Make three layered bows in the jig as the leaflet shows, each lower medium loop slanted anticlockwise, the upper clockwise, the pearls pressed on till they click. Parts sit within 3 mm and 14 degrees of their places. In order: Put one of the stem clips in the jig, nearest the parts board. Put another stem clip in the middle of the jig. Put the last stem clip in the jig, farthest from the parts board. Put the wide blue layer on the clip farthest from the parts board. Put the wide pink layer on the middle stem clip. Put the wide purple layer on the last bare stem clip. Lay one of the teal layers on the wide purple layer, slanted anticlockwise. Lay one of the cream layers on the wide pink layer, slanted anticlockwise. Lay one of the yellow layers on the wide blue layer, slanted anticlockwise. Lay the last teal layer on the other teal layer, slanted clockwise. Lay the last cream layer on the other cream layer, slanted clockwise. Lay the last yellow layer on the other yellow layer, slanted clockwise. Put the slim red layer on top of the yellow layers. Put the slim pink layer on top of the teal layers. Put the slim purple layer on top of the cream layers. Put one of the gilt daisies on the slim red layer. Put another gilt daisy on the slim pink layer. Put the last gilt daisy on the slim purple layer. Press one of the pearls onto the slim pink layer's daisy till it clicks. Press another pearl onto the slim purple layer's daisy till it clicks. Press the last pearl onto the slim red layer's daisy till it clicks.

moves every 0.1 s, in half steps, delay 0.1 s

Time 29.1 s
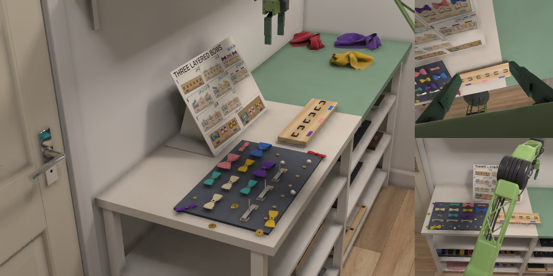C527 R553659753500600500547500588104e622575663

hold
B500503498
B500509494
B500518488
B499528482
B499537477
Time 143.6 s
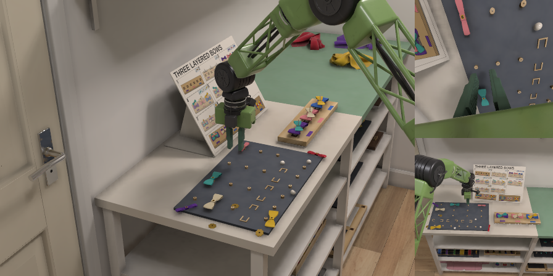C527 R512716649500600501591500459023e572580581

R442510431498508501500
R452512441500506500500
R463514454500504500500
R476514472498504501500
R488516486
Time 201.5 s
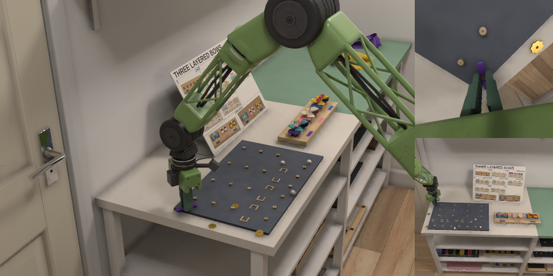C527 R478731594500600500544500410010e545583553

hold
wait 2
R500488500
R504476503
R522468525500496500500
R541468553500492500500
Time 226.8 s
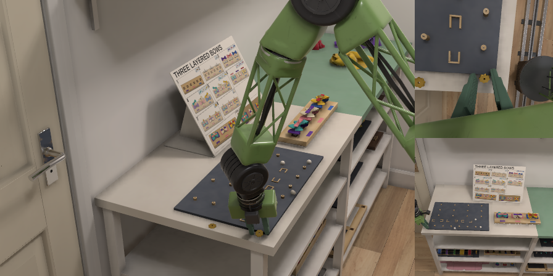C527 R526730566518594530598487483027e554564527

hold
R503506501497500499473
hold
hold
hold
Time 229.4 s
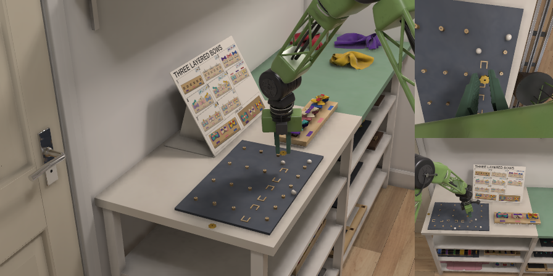C527 R550713643507599511599494487019e588566569

R531490601496498505500
R530490599496500505500
R530490599495500503500
R530490599493500504500
R531492601493500504500
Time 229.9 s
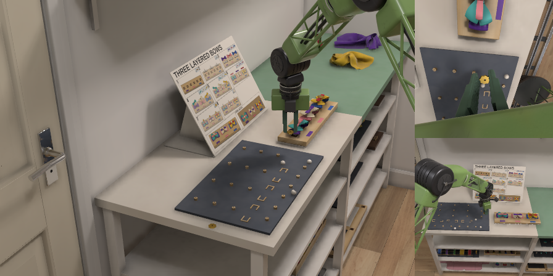C527 R558710671504600505599497488019e596576586

R529494595496498505500
R527496587496498505500
R525500575496500502500
R518508561496500502500
R510512537
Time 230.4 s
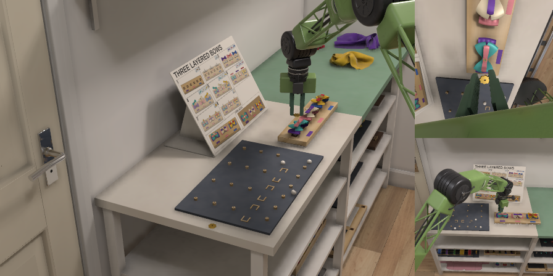C527 R566709696500600499599500489019e601589602

R506512520
R501508506
hold
hold
hold
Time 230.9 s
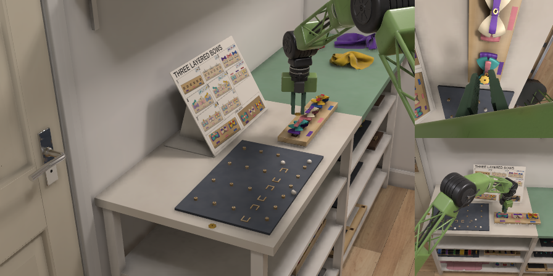C527 R568711702500600498599500489019e602594606

hold
hold
hold
hold
hold
R503500501
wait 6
R500504496
R501508493
R502510495
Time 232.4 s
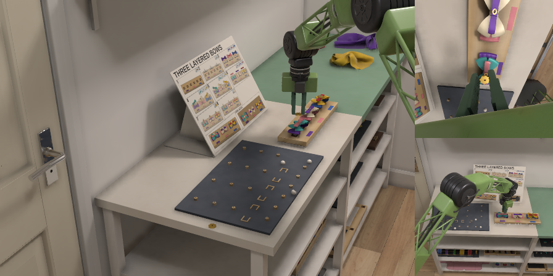C527 R568711701500600498599500489019e602594606

R503510496
R502512499
R500512500
R500514500
R500514500
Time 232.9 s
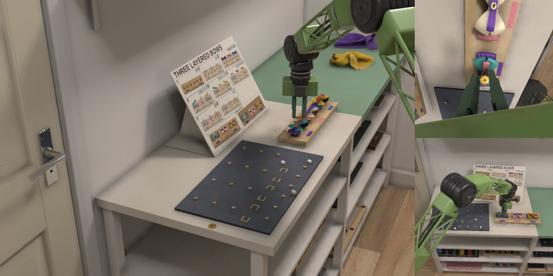C527 R568714700500600498599500489019e602594607

R500512500
R500510500
hold
hold
hold
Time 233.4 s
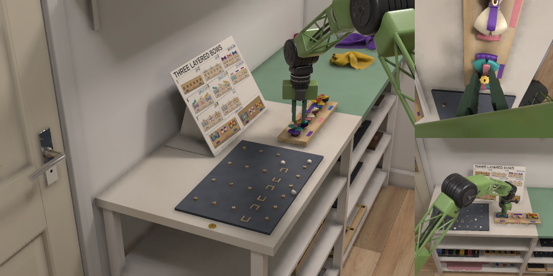C527 R568717700500600498599500489019e602596607

R500502500500500500510
R500500500500500500509
hold
R500500500
hold
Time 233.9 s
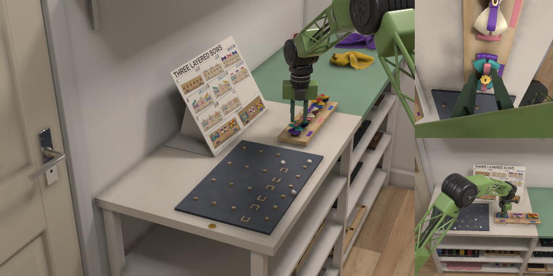C527 R568717700500600498599500489028e602596607

hold
hold
R500484500
R495468496
R482466469500506500500
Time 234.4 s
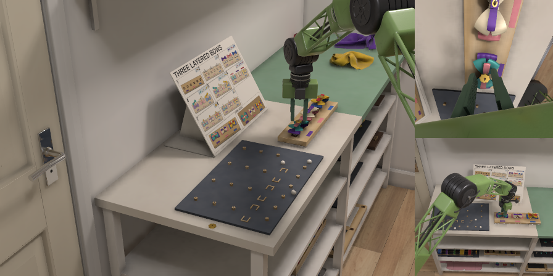C527 R568715700500600498599500489028e602595607

R465478439500510500500
R452490419500512500500
R448498412500514500500
R447506410500514500500
R446506408500512500500
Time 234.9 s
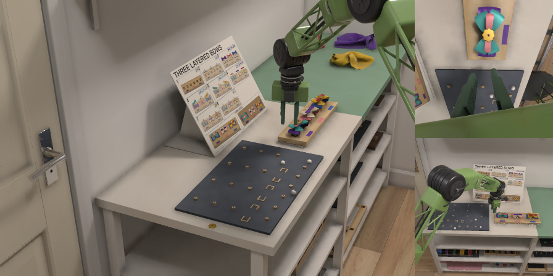C527 R557711681499600499598500478028e597585596

R446506408500512500500
R446506408498514501500
R447508410498514501500
R447508410499514498500
R446506408499514498500
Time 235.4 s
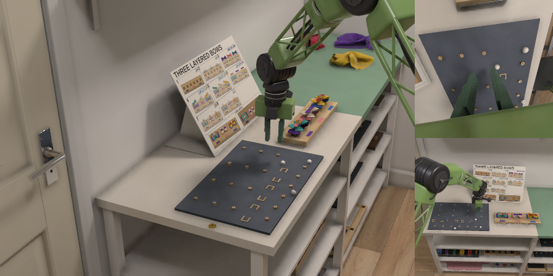C527 R542713656499600499594500466028e588576582

R445506409500512500500
R446508408500512500500
R446508408500514500500
R447506410498514501500
R447506410498512501500
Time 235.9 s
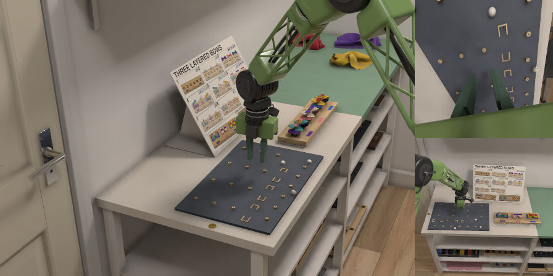C527 R527715630500600500589500454028e578570568

R446510408500512500500
R446508408500514500500
R446506408500514500500
R446506408500514500500
R446508408498514501500
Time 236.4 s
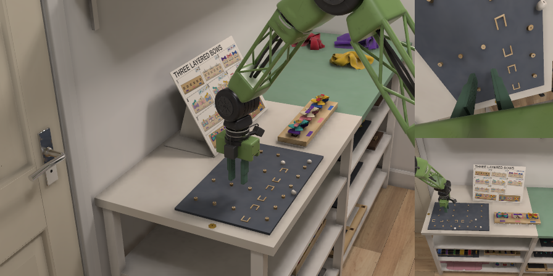C527 R513718605500600500582500443028e569567554

R447510410498512501500
R449512414500512500500
R453512421500512500500
R462516434498510501500
R471516447498508501500
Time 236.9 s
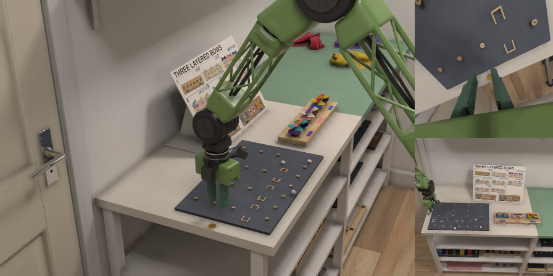C527 R499721581500600500575500433028e559567541

R481516467
R489514483500502500500
R497508495
R499502498
hold
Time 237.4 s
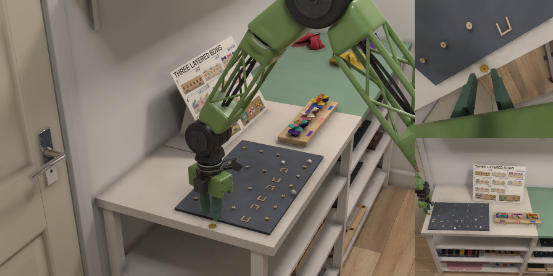C527 R495724575500600500572500431028e554568538

hold
hold
R503518501500498500500
R504536500
R502536499
R502526499
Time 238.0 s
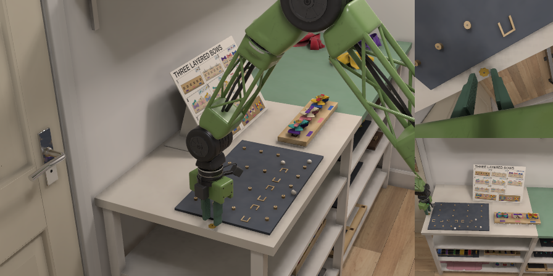C527 R496729575500600500573500432028e552570539

R500516500
R500510500
R500504500
hold
hold
R500504500500500500471
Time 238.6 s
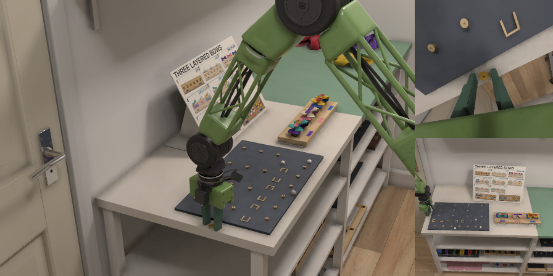C527 R496732575500600500573500432028e550573541

hold
R500502500
hold
hold
hold
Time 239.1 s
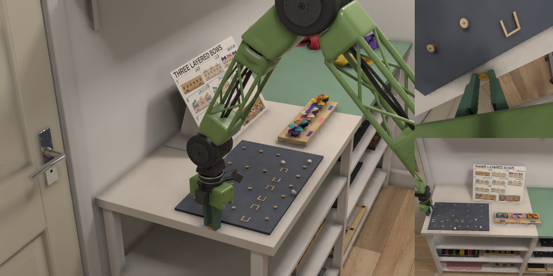C527 R496732575500600500573500432019e550573541

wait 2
R500488500
R503474505
R511466530
R522468561
R528476582500498500500
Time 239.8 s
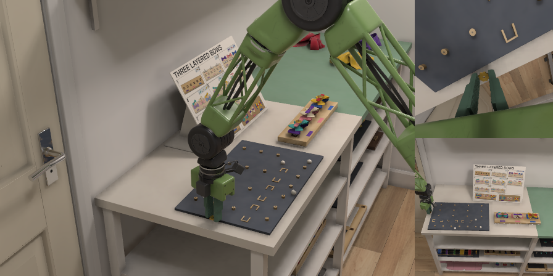C527 R497727580500600500573500432020e553570541

R533482591
R533488595
R536488596
R536488596
R535488595
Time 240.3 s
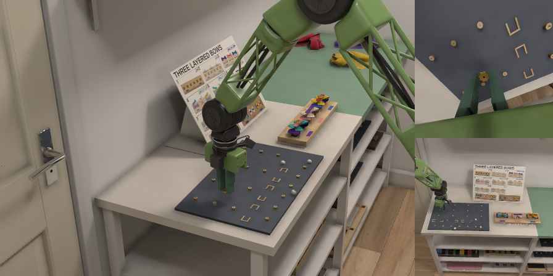C527 R507722605500600499574500432020e562571554

R533490595
R534490597
R536490596
R535490595500498500500
R533490595
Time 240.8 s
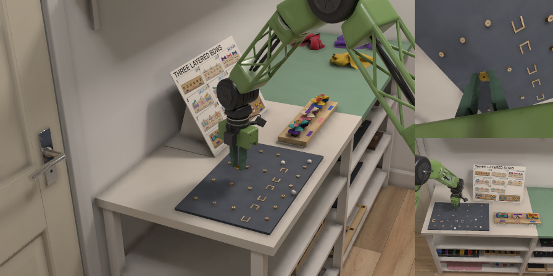C527 R516719632500600499574500432020e569575568

R533490595
R535490595
R535490595
R535490595
R534492597
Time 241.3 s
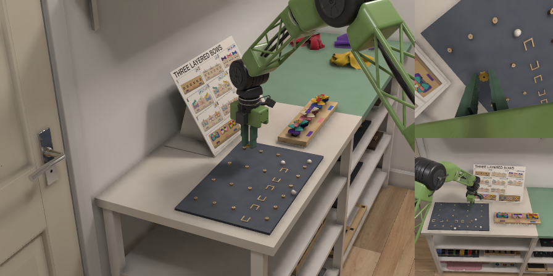C527 R526716658500600499574499433020e576582581

R534488597
R533490595
R535490595
R535492595502498499500
R533492591
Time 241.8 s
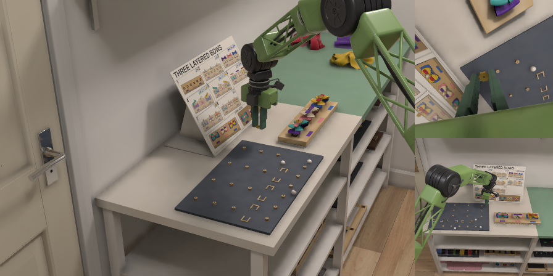C527 R535713685500600499574499433020e583592596

R528492582
R524492569
R518494554
R514496536
R507498523
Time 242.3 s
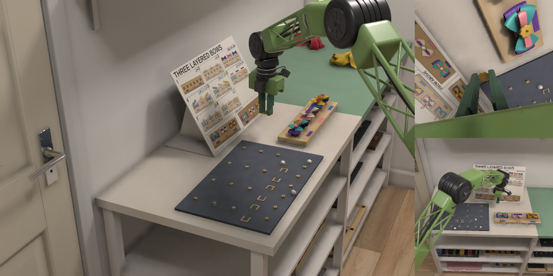C527 R542711704500600499575499433020e587603607

R504498512
hold
hold
B500499498
B500497489
B502495472
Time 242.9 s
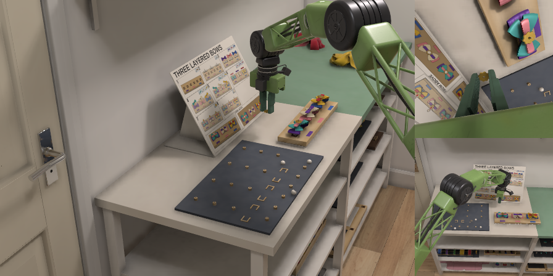C527 R543711707500600500575500433019e588605609

B503493458
B503491454
B503493462
B502496480
hold
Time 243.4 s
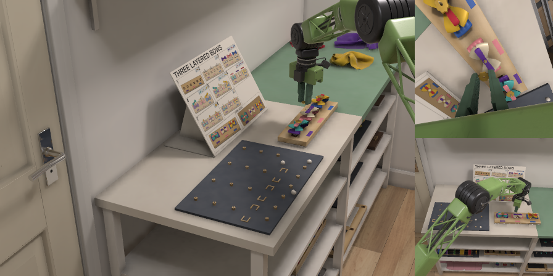C527 R579711724500600499565500424019e610605621

hold
hold
hold
hold
hold
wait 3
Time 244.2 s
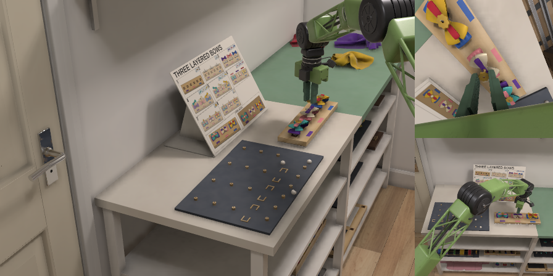C527 R581711725500600500564500423019e611605622

hold
hold
hold
hold
R497500499
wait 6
R502510499
R504518498
R504518498
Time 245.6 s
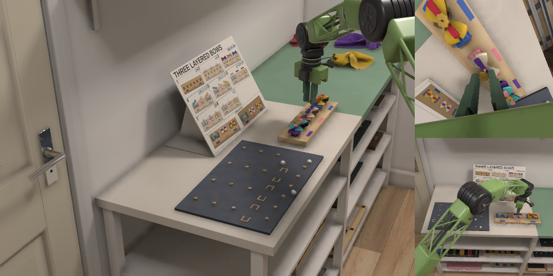C527 R581712724500600500564500423019e611605622

R502512499
R500514500
R500516500
R500514500
R500508500
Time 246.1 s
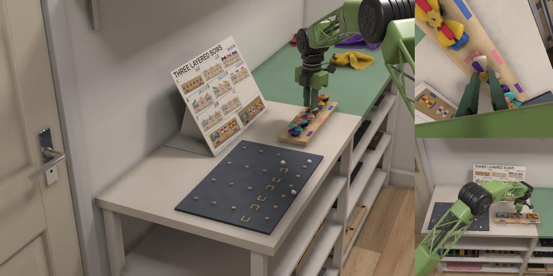C527 R581716724500600500564500423019e611607623

R500504500
hold
hold
R500500500500500500510
R500500500500500500508
hold
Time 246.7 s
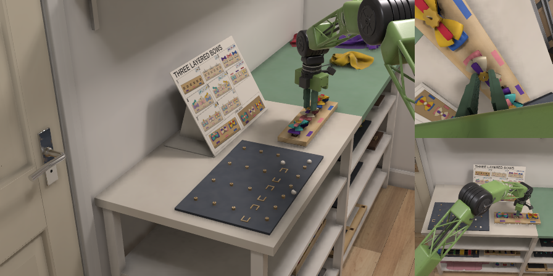C527 R582717724500600500564500423021e611607623

hold
R500490500
R500474500
R500470500
R500484500
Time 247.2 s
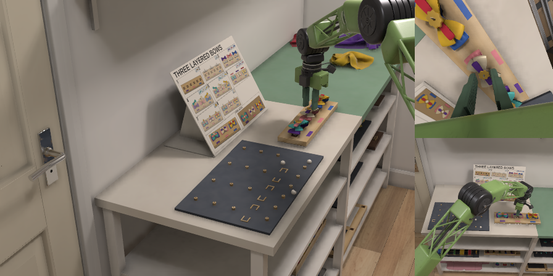C527 R582715724500600500564500423028e611606622

hold
hold
R488490472500500500494
R475482443
R466480421
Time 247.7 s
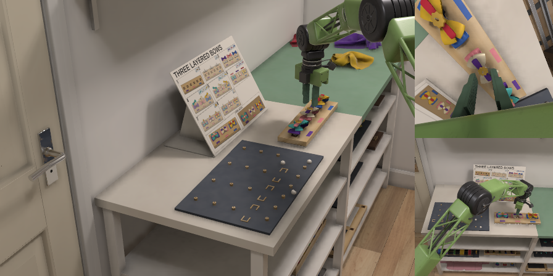C527 R581712722500600499564499423028e611603620

R461494410
R457498403
R457498403
R460500404
R460500404
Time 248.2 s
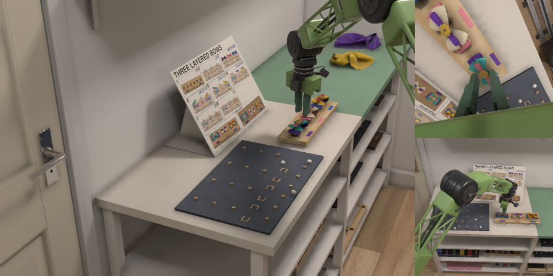C527 R570710697500600500564500423022e605587605

R459500402
R459502402
R458506405
R459510406
R462520412
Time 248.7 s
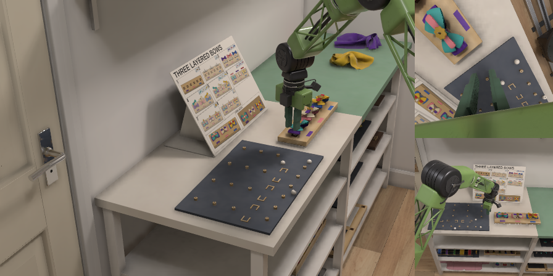C527 R559711670500600500564500423022e598575589

R468530420
R475540443
R484540463
R493534481
R498524492
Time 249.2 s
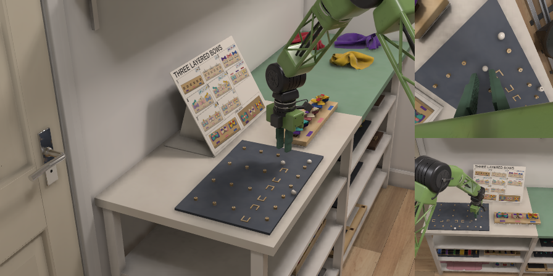C527 R551719652500600500564500423022e592573583

R499512498
hold
hold
hold
hold
R499512503
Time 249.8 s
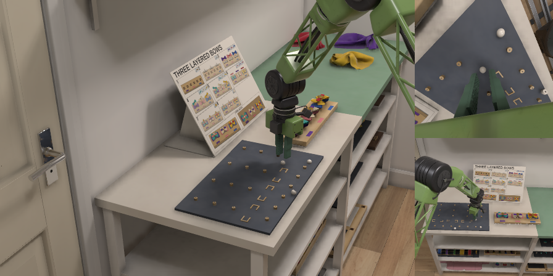C527 R550722651500600500564500423022e591574584

R500524504
R500532504
R500530500501500502500
R500524500
R500514500
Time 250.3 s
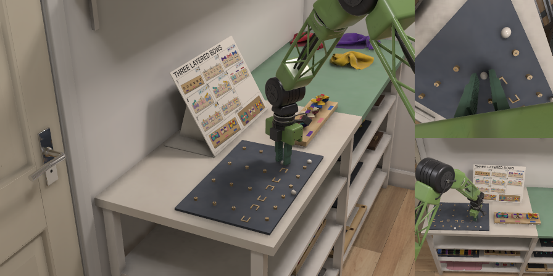C527 R550729651500600500564500423022e589577587

hold
hold
R500500500500500500478
hold
hold
hold
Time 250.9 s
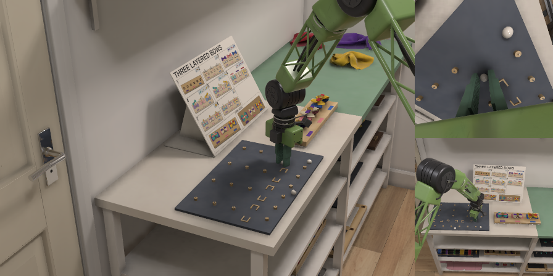C527 R550730651500600500564500423014e589578588

hold
hold
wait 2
R500488500
R503474505
R513460529
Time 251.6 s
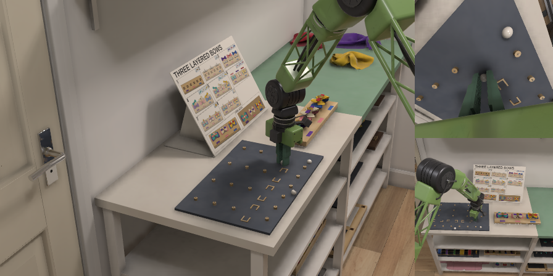C527 R550729651500600500564500423013e589578587

R523456558
R530456581
R534460593
R536464596
R536466596
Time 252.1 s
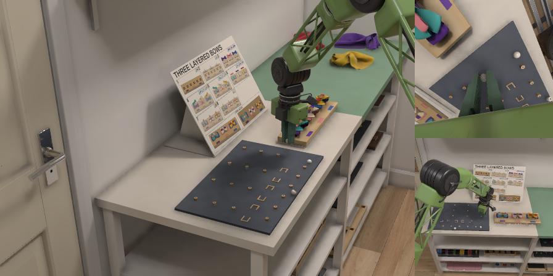C527 R557718668500600500564500423013e596578591

R535470595
R534476588
R529484575
R524490560
R513502538
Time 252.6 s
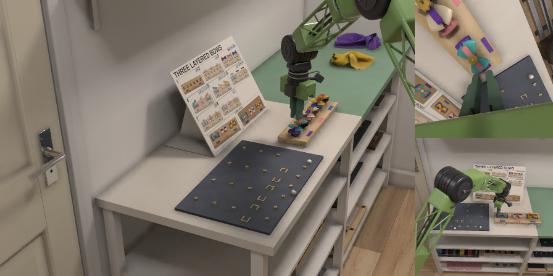C527 R566710693500600499564500423013e603585602

R506508521
R505506509
hold
hold
hold
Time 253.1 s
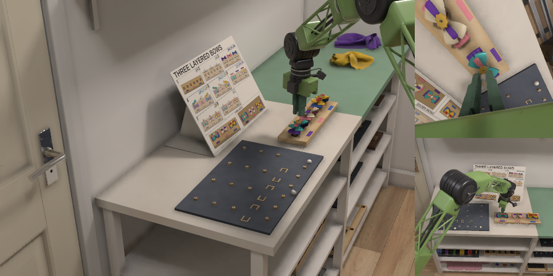C527 R568711699500600500564500423013e604588606

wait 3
R501508502
R501518502
R501518502
R500512500
R500512500
